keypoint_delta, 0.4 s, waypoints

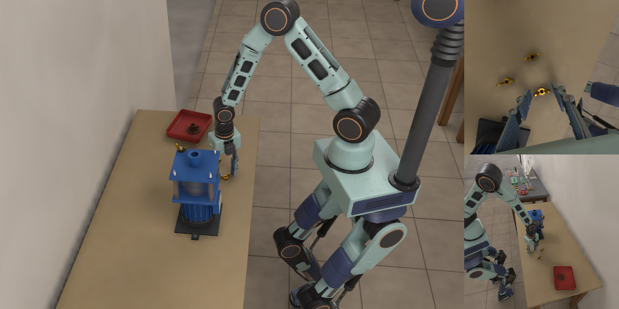R -26 1184 1232, 1 100 0, 90 -1 44, 53. Base. Camera 1212, 0 66 75, 100 0 0

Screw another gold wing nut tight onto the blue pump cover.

R500500500521499510479500490 B500500500
